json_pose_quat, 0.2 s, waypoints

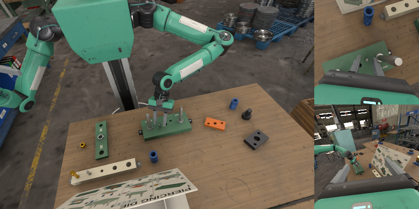R 500 -273 418, 37 91 -16, 93 -38 2, 110. L 517 192 69, 36 -20 -91, -50 -87 0, 36. Base. Camera 963 132 697, -67 9 -74, 21 97 -8
{"right": {"position": [0.500, -0.273, 0.418], "rotation": [0.355, -0.629, -0.431, -0.541], "gripper": 0.110}, "left": {"position": [0.517, 0.192, 0.069], "rotation": [0.053, 0.945, -0.252, 0.204], "gripper": 0.036}, "base": [0.000, 0.000, 0.000]}

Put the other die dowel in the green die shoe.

{"left": {"position": [0.519, 0.191, 0.110]}}
